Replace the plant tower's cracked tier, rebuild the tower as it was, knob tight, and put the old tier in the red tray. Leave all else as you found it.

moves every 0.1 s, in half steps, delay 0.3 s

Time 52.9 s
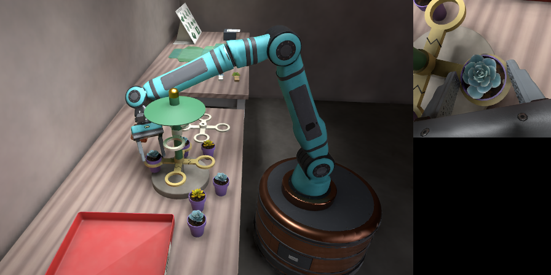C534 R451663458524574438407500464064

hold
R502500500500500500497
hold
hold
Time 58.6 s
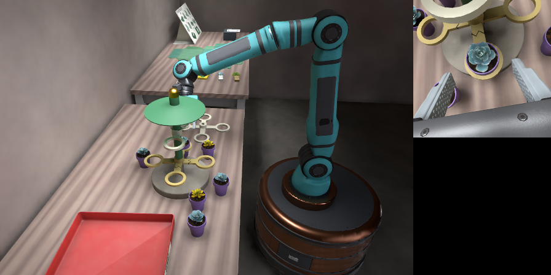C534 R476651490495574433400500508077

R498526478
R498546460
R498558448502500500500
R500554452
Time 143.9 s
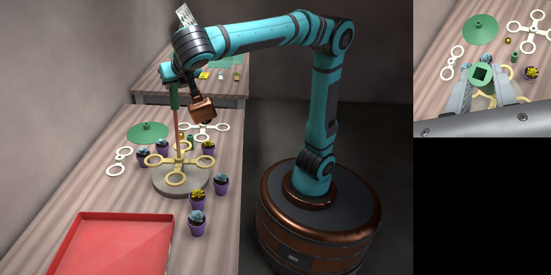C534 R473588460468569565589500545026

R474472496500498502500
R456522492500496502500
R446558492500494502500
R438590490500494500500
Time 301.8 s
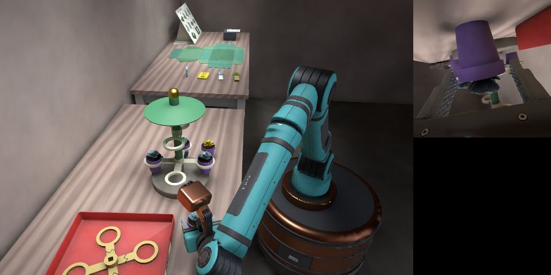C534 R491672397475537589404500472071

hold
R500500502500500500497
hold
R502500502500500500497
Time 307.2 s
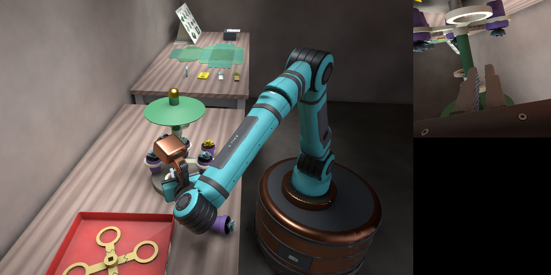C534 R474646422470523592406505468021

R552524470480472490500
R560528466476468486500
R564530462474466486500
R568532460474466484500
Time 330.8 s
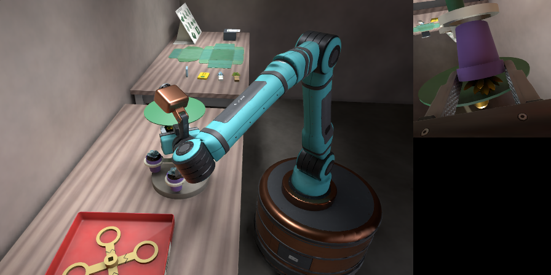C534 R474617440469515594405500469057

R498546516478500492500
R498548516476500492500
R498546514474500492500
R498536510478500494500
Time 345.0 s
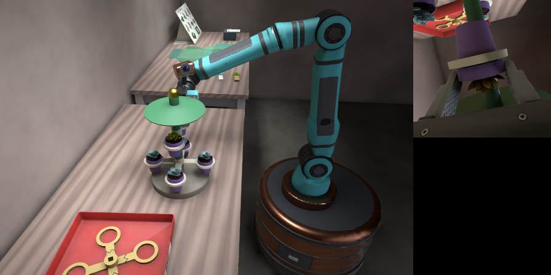C534 R475630471489536407599499488058

hold
R502502500500500500514
hold
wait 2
R502496508
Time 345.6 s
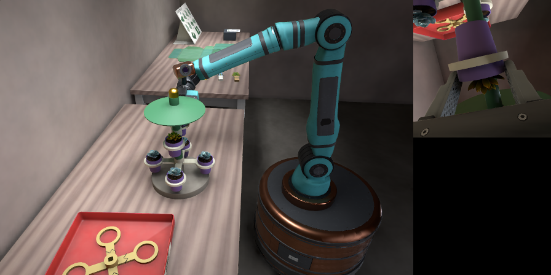C534 R475631471489537408599499488059

R504492520
R508482544
R512474568
R519466582
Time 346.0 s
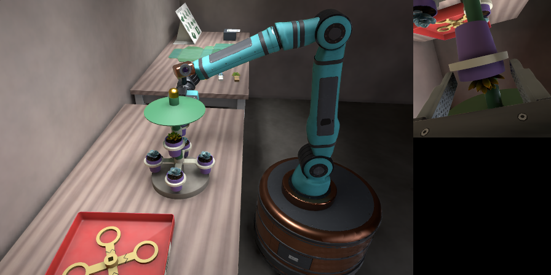C534 R475630472489537408599499487072

R533466578
R558466562
R586466543
R604468527
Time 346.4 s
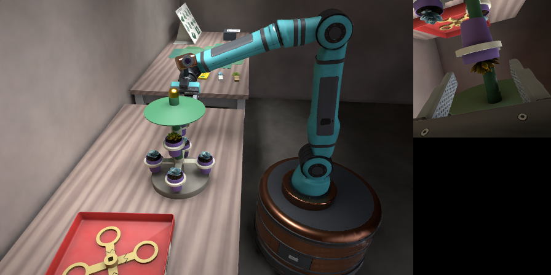C534 R477626484489536408599499487072

R610470515
R596478511
R574486506
R546494504
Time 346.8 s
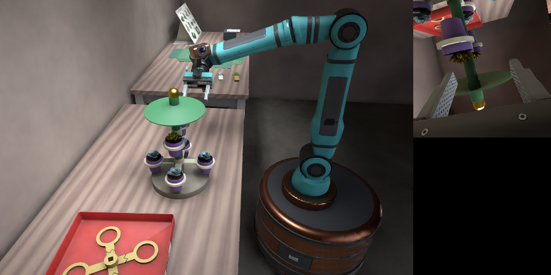C534 R491620491488536408599499487072

hold
R510500500
hold
hold
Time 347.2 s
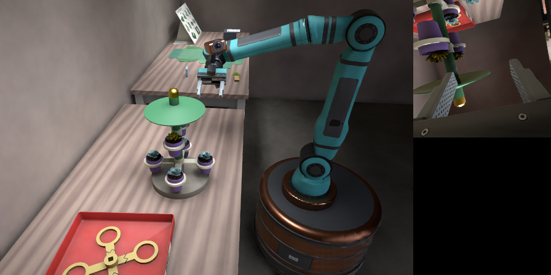C534 R503617492488537408599499487072

hold
hold
hold
hold
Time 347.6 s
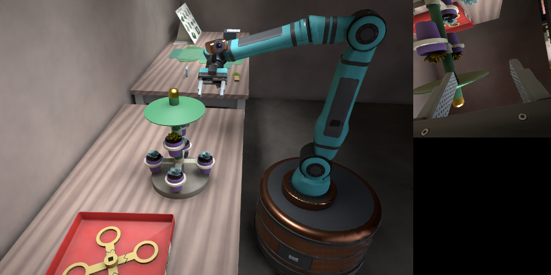C534 R504617492489537408599499487072

hold
hold
hold
hold
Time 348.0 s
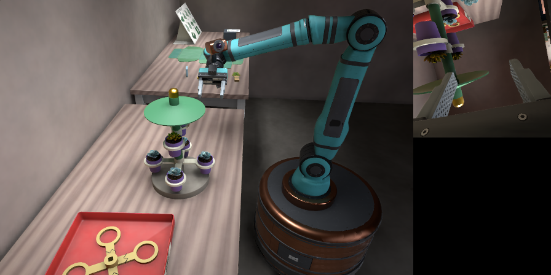C534 R504617492489537408599499488072

done
